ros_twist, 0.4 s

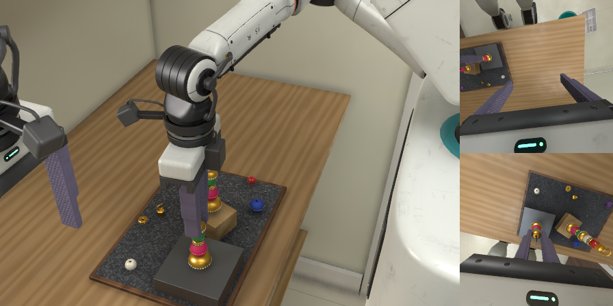R 416 -89 137, 0 0 -100, 13 -99 0, 24. L 497 148 267, 0 0 -100, 0 100 0, 128. Base. Camera 147 403 692, 32 -73 -60, -92 -39 -1

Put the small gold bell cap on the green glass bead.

right_twist: {linear: {x: 0.000, y: 0.000, z: -0.008}, angular: {x: 0.00, y: -0.01, z: 0.00}}
right_gripper: {position: 0.035}
left_twist: {linear: {x: 0.000, y: 0.000, z: 0.000}, angular: {x: 0.00, y: 0.00, z: 0.00}}
left_gripper: {position: 0.128}
cmd_vel: {linear: {x: 0.000, y: 0.000}, angular: {z: 0.000}}
